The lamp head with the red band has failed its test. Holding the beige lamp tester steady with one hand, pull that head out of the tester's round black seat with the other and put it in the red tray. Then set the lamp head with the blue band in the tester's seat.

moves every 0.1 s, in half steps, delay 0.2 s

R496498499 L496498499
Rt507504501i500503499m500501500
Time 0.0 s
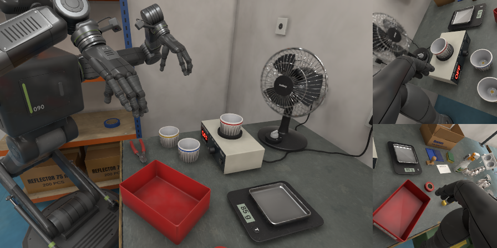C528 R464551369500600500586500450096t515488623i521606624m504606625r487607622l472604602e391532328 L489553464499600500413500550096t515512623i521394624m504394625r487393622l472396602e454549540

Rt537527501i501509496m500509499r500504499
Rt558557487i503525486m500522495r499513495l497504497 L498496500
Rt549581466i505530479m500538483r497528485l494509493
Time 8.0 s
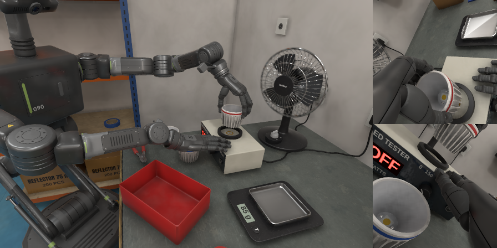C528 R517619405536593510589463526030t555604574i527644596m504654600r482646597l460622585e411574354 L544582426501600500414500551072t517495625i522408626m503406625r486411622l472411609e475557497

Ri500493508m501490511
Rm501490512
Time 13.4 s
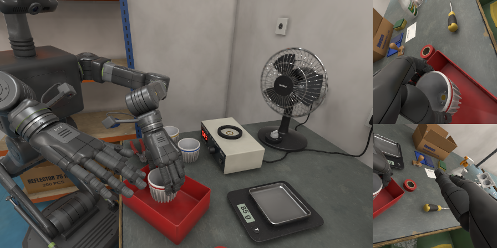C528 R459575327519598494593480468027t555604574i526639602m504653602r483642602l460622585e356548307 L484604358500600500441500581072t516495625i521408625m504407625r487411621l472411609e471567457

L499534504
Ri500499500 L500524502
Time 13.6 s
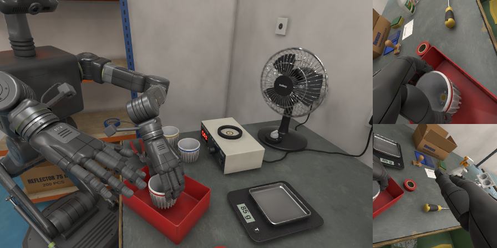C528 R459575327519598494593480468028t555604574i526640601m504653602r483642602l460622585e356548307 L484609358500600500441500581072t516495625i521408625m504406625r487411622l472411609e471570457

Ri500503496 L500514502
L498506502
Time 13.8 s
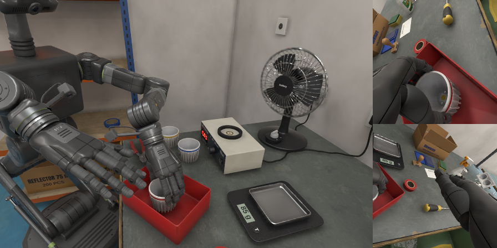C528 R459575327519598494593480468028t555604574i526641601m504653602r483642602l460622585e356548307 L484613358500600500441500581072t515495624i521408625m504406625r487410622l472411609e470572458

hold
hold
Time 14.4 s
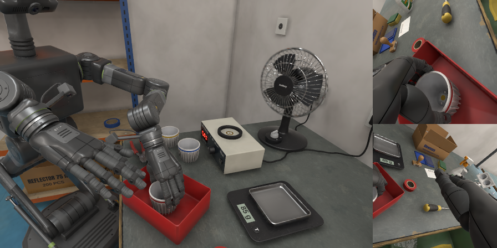C528 R459575327519598494593480468028t555604574i526641600m504653602r483642601l460622585e356548307 L484614358500600500441500581073t515496624i521408625m504406625r487410622l472411609e470573458

Lt499500500i500498500m500498500r500497500l500497499
Ri500503496 Lt500501500i500498500m500497500r500497500l500496499
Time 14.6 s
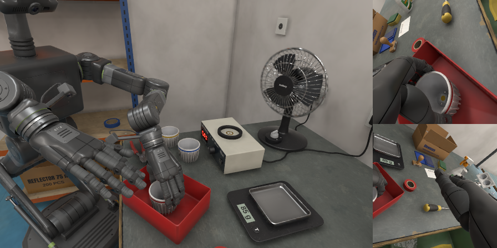C528 R459575327519598494593480468028t555604574i526640602m504653602r483642601l460622585e356548307 L484614358500600500441500581077t516498624i521406626m504405625r487409622l472411609e470574458

Lt500508499i500492500m500492500r500492500l500492497
Ri500499500 Lt500513499i500490499m500490500r501488500l500489495
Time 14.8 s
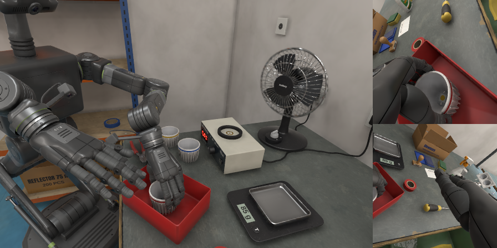C528 R459575327519598494593480468028t555604574i527641600m504653602r483642601l460622585e356548307 L484615358500600500441500581079t515498624i521405626m504404625r487408622l472410609e470574458

Ri500503496 Lt500513498r501491500
L500494502t500507499i500497499r500493500l499492496
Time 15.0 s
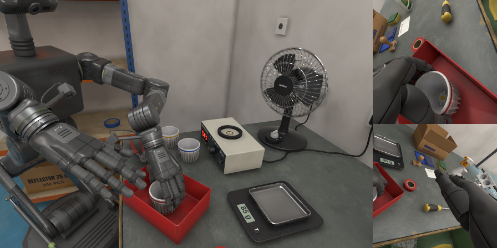C528 R459575327519598494593480468028t555604574i526641601m504653602r483642601l460622585e356548307 L484615358500600500441500581089t515503624i521399626m504399625r487403622l472406607e470574458

L498476502e505482497
L499452504r500498500
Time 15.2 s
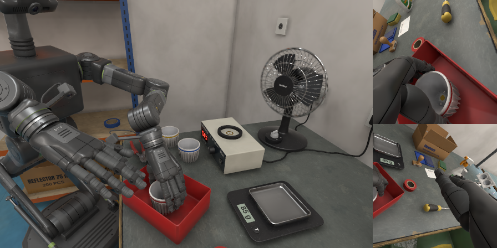C528 R459575327519598494593480468028t555604574i526640602m504653602r483642601l460622585e356548307 L484615358500600500441500581096t515512623i521395624m504394625r488396622l473400605e470574458

L501424508t500499500
Ri500499500 L505408519
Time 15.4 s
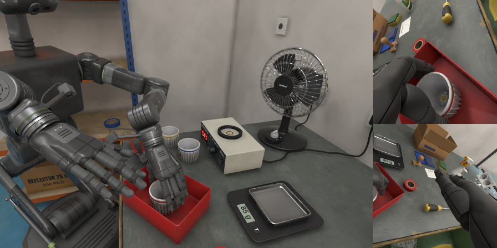C528 R459575327519598494593480468028t555604574i526641600m504653602r483642601l460622585e356548307 L484612358500600500441500581096t515513623i521394624m504394625r487393622l472397603e470573458

Ri501503496 L512412544500502500500
L522426572500506502500
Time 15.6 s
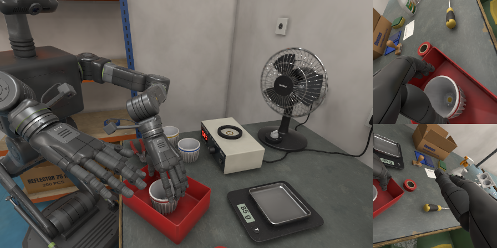C528 R459575327519598494593480468028t555604574i526641600m504653602r483642601l460622585e356548307 L484604359500600500441500581096t515512623i521394624m504394625r487393622l472396603e471569458

L531450597500510502500e521482586
Ri500503496 L536472608500514500500e516490601
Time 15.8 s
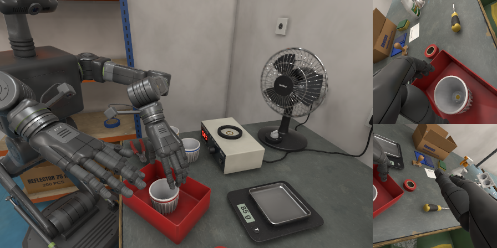C528 R459575327520598494593480468028t555604574i526640602m504653602r483642601l460622585e356548307 L486596364500600500442500581096t515512623i521394624m504394625r487393622l472396602e473565460

Ri500499500 L535488612500516500500
Ri500503496r500499500 L533496612502516500500
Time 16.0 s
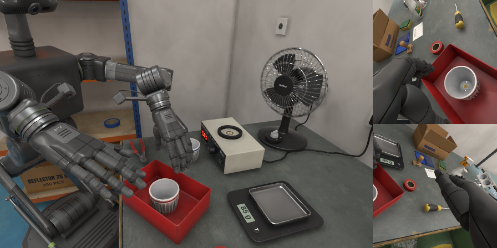C528 R459575327519598494593480468028t555604574i527641600m504653602r483642601l460622585e356548307 L489592374500600500445500584096t515512623i521394624m504394625r487393622l472396602e475563469

Rr500503496 L535502612502516500500
R500498502 L534506608500514500500
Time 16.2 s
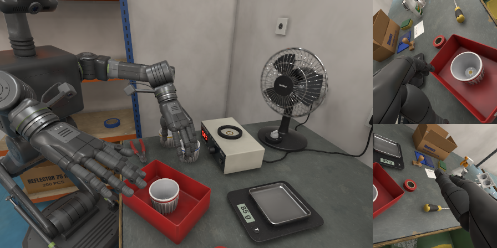C528 R459575327519598494593480468027t555604574i526639602m504653602r483642601l460622585e356548307 L492591385500600499450500587096t515512623i521394624m504394625r487393622l472396602e476563480

L531512601500512502500
Ri500499500 L526518590500508502500
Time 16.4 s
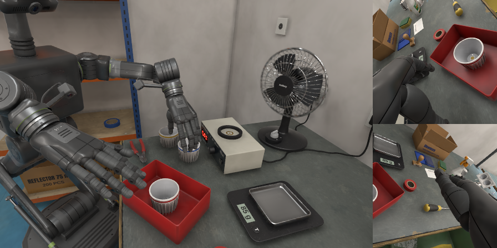C528 R459575327519598494593480468028t555604574i526641601m504653602r483641603l460622585e356548307 L496591396500600500455500589096t515512623i521394624m504394625r487393622l472396602e476564490

Ri500503496 L522526574502506500500
L518530557
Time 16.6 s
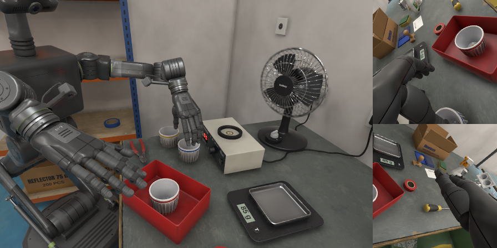C528 R460575327519598494593480468028t555604574i526641600m504653602r483642601l460622585e356548307 L499593405500600499458500591096t515512623i521394624m504394625r487393622l472396602e474565500

L511532540
L507530525e491504525
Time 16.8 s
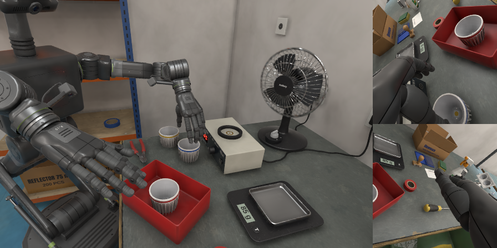C528 R460575327519598494593480468028t555604574i526640602m504653602r483642601l460622585e356548307 L501596412500600500460500592096t515512623i521394624m504394625r487393622l472396602e472566507

Ri500499500 L502516512
Ri501502497
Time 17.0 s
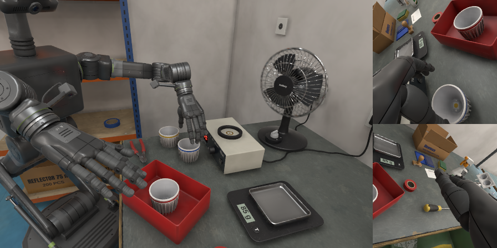C528 R460575327519598494593480468028t555604574i526641600m504653602r483642601l460622585e356548307 L502599416500600500460500592096t515512623i521394624m504394625r487393622l472396602e471568511

Ri501503496 L498498502
hold
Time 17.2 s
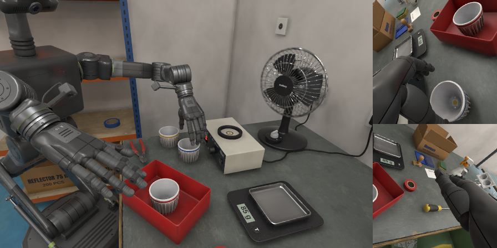C528 R460575327519598494593480468028t555604574i526639602m504653602r483642601l460622585e356548307 L503601417500600500460500592096t515512623i521394624m504394625r487393622l472396602e470567512

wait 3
Ri500503496 L498498498
hold
hold
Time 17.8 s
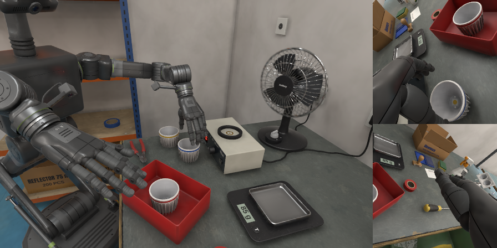C528 R460575327519598494593480468028t555604574i527640601m504653602r483642601l460622585e356548307 L503601417500600500460500592096t515512623i521394624m504394625r487393622l472396602e470567513

hold
hold
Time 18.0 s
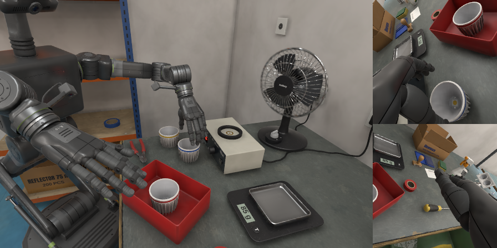C528 R460575327519598494593480468028t555604574i526640601m504653602r483642601l460622585e356548307 L503601417500600500460500592096t515512623i521394624m504394625r487393622l472396602e470567512

Rr500499500
Rr499503496
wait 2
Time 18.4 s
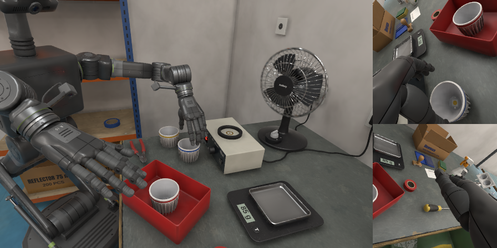C528 R460575327519598494593480468028t555604574i526640601m504653602r483641602l460622585e356548307 L503601417500600500460500592096t515512623i521394624m504394625r487393622l472396602e470567512

hold
Rr500503496
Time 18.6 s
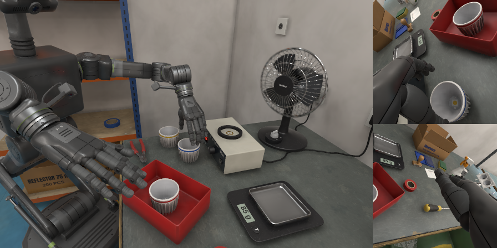C528 R460575327519598494593480468028t555604574i526640601m504653602r483641602l460622585e356548307 L503601417500600500460500592096t515512623i521394624m504394625r487393622l472396602e470567512

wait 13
Ri500499500
Ri500503496
hold
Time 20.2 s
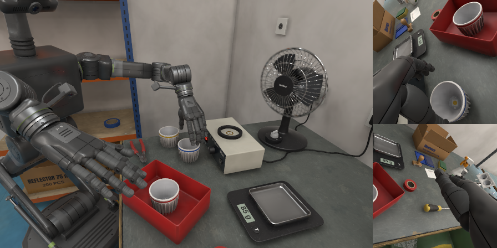C528 R460575327519598494593480468028t555604574i526640601m504653602r483642601l460622585e356548307 L503601417500600500460500592096t515512623i521394624m504394625r487393622l472396602e470567512

hold
L498508502
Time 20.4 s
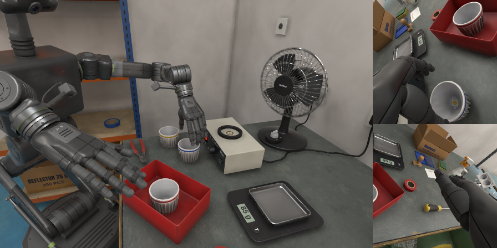C528 R460575327519598494593480468028t555604574i526639602m504653602r483642601l460622585e356548307 L503601417500600500460500592096t515512623i521394624m504394625r487393622l472396602e470567512

L498522502
L498534502
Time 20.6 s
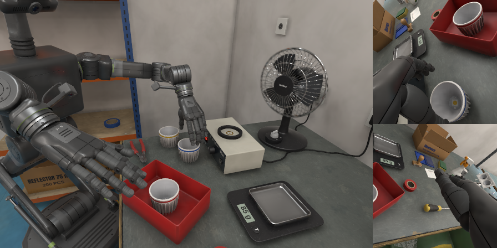C528 R460575327519598494593480468028t555604574i526641601m504653602r483642601l460622585e356548307 L503601417500600500460500592096t515512623i521394624m504394625r487393622l472396602e470567512

Ri500499500 L500538502
Ri501503496 L500538502
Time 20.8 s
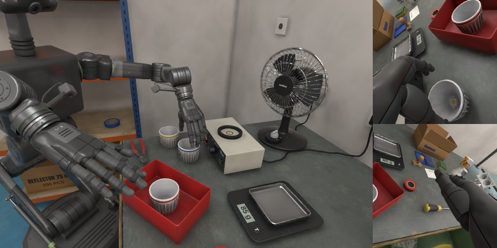C528 R460575327519598494593480468028t555604574i526641601m504653602r483642601l460622585e356548307 L503604417500600500460500592096t515512623i521394624m504394625r487393622l472396602e470568513

L500536502498498500500
L498532500
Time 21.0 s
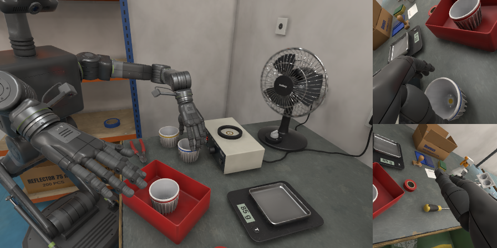C528 R460575327519598494593480468027t555604574i526639602m504653602r483642601l460622585e356548307 L503608417500600500460499592096t515512623i521394624m504394625r487393622l472396602e469570513

L498526500
L498514500
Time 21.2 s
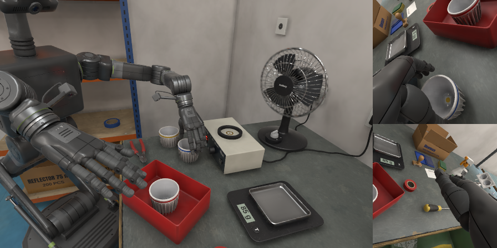C528 R460575327519598494593480468028t555604574i527640601m504653602r483642601l460622585e356548307 L503612417500600500459500591096t515512623i521394624m504394625r487393622l472396602e469571513

Ri500499500
Ri500503496 L498498502
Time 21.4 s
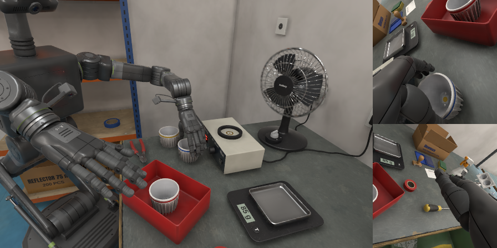C528 R460575327519598494593480468028t555604574i527641600m504653602r483642601l460622585e356548307 L503614417500600500459500591096t515512623i521394624m504394625r487393622l472396602e469573513

L498498502
hold
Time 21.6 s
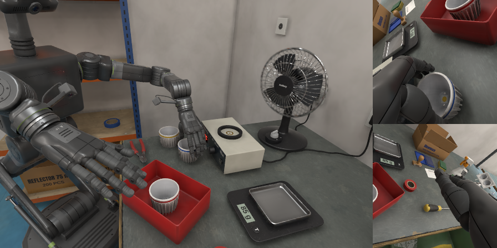C528 R460575327519598494593480468028t555604574i526639602m504653602r483642601l460622585e356548307 L503615417500600500459500591096t515512623i521394624m504394625r487393622l472396602e468573513

hold
Ri500499500
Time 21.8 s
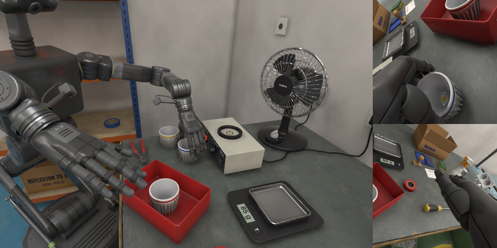C528 R460575327519598494593480468028t555604574i526641600m504653602r483642601l460622585e356548307 L503615417500600499459500591096t515512623i521394624m504394625r487393622l472396602e468573514

Ri500503496
hold
hold
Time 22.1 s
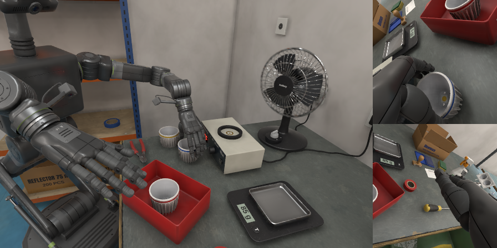C528 R460575327519598494593480468028t555604574i526640601m504653602r483642601l460622585e356548307 L503615417500600500459500591096t515512623i521394624m504394625r487393622l472396602e468573514

hold
Ri500499500
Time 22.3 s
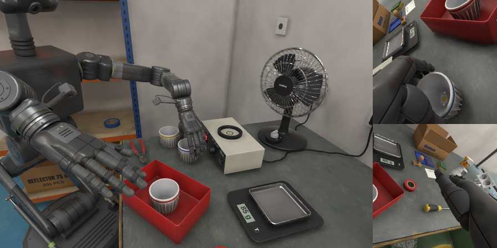C528 R460575327519598494593480468028t555604574i526640601m504653602r483642601l460622585e356548307 L503615417500600500459500591096t515512623i521394624m504394625r487393622l472396602e468573514

Lt500489502i500504501m500504500r500505500l501503502
Ri501503496 L500500500m500505500
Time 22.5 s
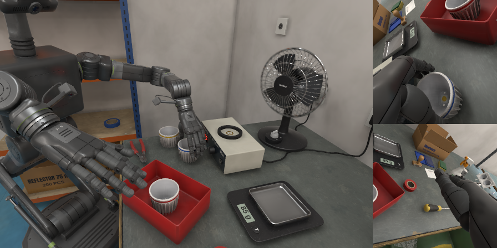C528 R460575327519598494593480468028t555604574i526641600m504653602r483642601l460622585e356548307 L503615417500600500459500591096t515512623i521394624m504394625r487393622l472396602e468573514

Lt500491501i500507501m500505500r500504500l500503502
Lt500495500i500506500m500505500r500504500l500502501
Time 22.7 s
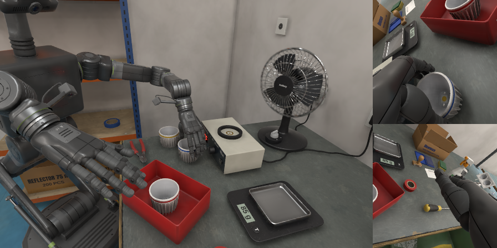C528 R460575327519598494593480468027t555604574i526638604m504653602r483642601l460622585e356548307 L503615417500600499459500591095t515507624i521397625m504396625r488396622l472398603e468573514

Lt500501500i500505500m500505500r500504500l500503502
Li500504500m500505500r500504500l500504502
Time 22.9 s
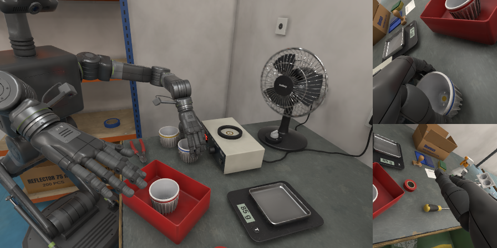C528 R460575327519598494593480468028t555604574i526640601m504653602r483642601l460622585e356548307 L503615417500600499459500591086t515502624i521401626m504399625r488398622l472399604e468573513

Ri500503496 Li500505500m500505500r500504500l500504502
Li500505500m500505500r500504500
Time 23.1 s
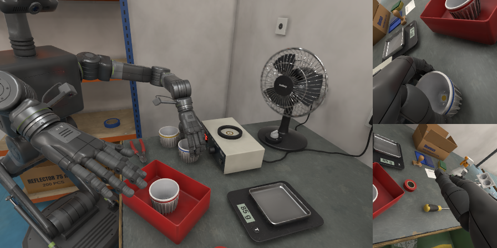C528 R460575327519598494593480468028t555604574i527640601m504653602r483642601l460622585e356548307 L503615417500600499459500591083t515502624i521404625m504402625r488401622l472402606e468573513

Li500505500m500505500r500504500l500504502
Li500505500m500505500r500504500l500504502
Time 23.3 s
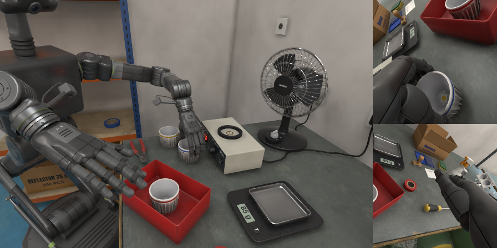C528 R460575327519598494593480468028t555604574i526640601m504653602r483642601l460622585e356548307 L503615417500600499459500591082t515503624i521408625m504405625r488404622l472404607e468573513

Li500505500m499500500r500504500l500504501
Lt500482502i500507501m500503500r500507500l500505501
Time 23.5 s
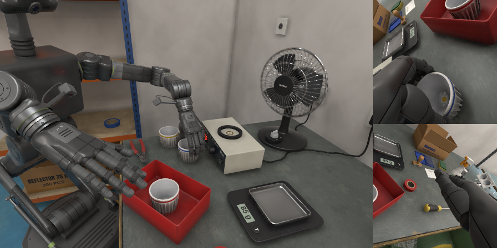C528 R460575327519598494593480468028t555604574i526640601m504653602r483642601l460622585e356548307 L503615417500600500459500591080t515504624i521410625m504408625r488406622l472407608e468573513

Rr500499500 L498490502t502458497i499518499m500509499
Rr500503496 L498470502t504439488i499530496m501516498
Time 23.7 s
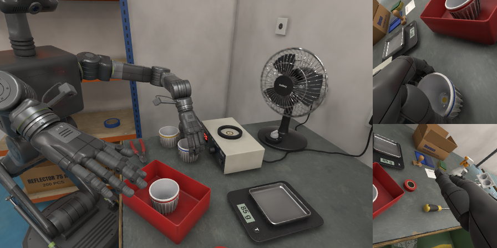C528 R460575327519598494593480468028t555604574i526640601m504653602r483642601l460622585e356548307 L503615417500600500459500591079t515504624i521412625m504408625r488409622l473411609e468573513

L498446500t504442487i499533495m501519498r500508500
L498420500t503444486i499535494m501521497l499497499
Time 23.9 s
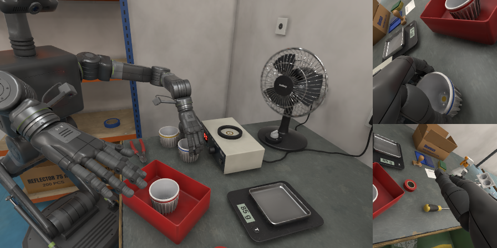C528 R460575327519598494593480468028t555604574i526640601m504653602r483640603l460622585e356548307 L503614417499600500459500591074t516498625i521410626m504408625r487411622l473416610e468573514

L504404501
L514392504r501509499e514456484
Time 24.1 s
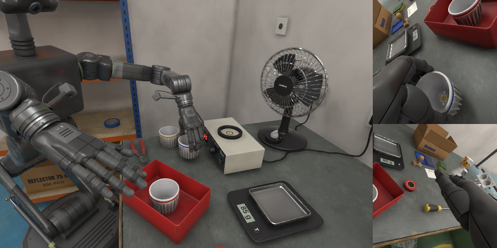C528 R460575327519598494593480468028t555604574i526640601m504653602r483642602l460622585e356548307 L503609417500600499459500591073t516496625i521410626m504407625r487411622l473416611e469572513

L531396506500496500500e515454480
L555410514502486500500
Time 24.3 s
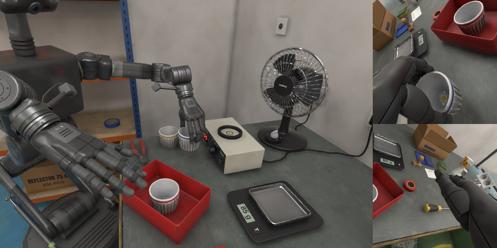C528 R460575327519598494593480468028t555604574i526640601m504653602r483642601l460622585e356548307 L504599417500600499459500591072t516497625i521410625m503408625r487412622l473416611e470568513

L578434519502478500500
L594460523500472498500
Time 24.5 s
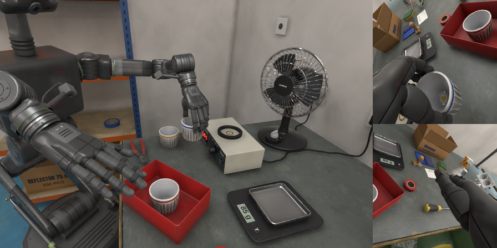C528 R460575327519598494593480468028t555604574i526640601m504653602r483642601l460622585e356548307 L507589418500600500458500591072t516497625i521411625m503408625r487412622l473416611e471564511

L600482524500470498500
L594498521500470498500
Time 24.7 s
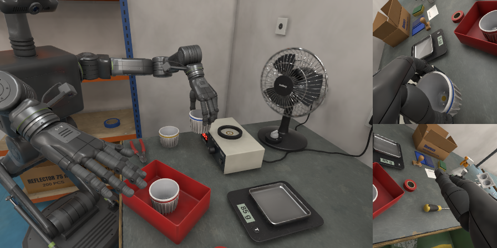C528 R460575327519598494593480468028t555604574i526640601m504653602r483642601l460622585e356548307 L516583420499600500450499587072t516497625i521411625m503408625r487412621l473416611e472561508

L584502520500476498500
L571506516500486498500t501444486r501509500
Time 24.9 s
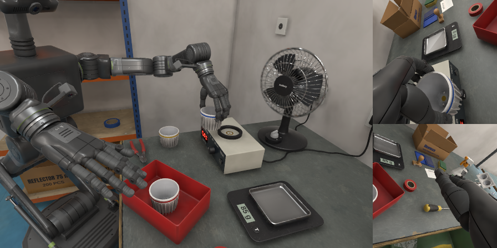C528 R460575327519598494593480468028t555604574i526641601m504653602r483642601l460622585e356548307 L526582422499600500441499581072t516497625i521411625m503408625r487412621l473416611e473559506

L557506514
L545506512
